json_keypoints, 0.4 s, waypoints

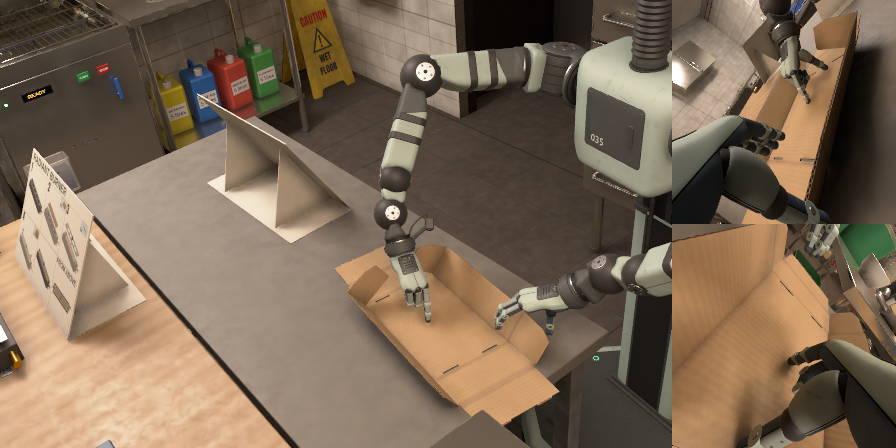R 517 -121 10, 0 -2 -100, 20 98 -2, 62, tips 13 -10 103, 12 91 103, 6 36 62, -8 34 55. L 417 100 64, 21 -19 -96, -73 62 -28, 81, tips 13 8 104, 18 -88 105, 3 -87 105, -11 -88 102. Base. Camera 1104 931 1090, -31 -76 -58, -87 46 -14
{"right": {"points": [516.6, -118.9, 130.5, 508.6, -160.9, 11.2, 525.0, -81.1, 9.8], "thumb": [12.8, -10.4, 103.2], "index": [12.2, 91.2, 102.7], "middle": [5.5, 36.2, 62.1], "ring": [-8.4, 33.8, 55.3]}, "left": {"points": [392.5, 123.0, 178.9, 380.8, 131.7, 49.6, 454.1, 68.8, 77.9], "thumb": [12.8, 8.3, 103.6], "index": [17.8, -87.7, 104.7], "middle": [3.1, -87.2, 105.3], "ring": [-10.9, -88.3, 102.4]}, "base": [0.0, 0.0, 0.000]}

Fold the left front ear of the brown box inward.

{"right": {"points": [517.9, -118.8, 120.5, 508.5, -162.3, 2.1, 524.9, -84.4, -1.0], "thumb": [12.6, -10.8, 103.5], "index": [13.0, 87.6, 103.9], "middle": [5.5, 36.2, 62.0], "ring": [-8.8, 33.9, 56.1]}, "left": {"points": [442.7, 127.1, 170.4, 443.6, 125.7, 40.3, 518.6, 72.0, 80.3], "thumb": [12.7, 8.4, 103.6], "index": [17.7, -87.7, 105.0], "middle": [3.1, -86.9, 105.1], "ring": [-10.5, -87.9, 102.2]}, "base": [0.1, 0.1, 0.001]}
